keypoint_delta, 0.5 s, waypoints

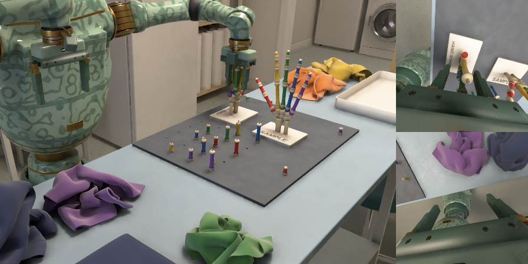R -309 351 946, 0 100 0, -66 0 -75, 110. L 139 462 1359, -1 100 -3, 76 -1 -65, 55. Base. Camera 1391, 1 43 90, 100 -2 0

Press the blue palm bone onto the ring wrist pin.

R500500500500500500500500500 L485430455499501505506501499 B500500500
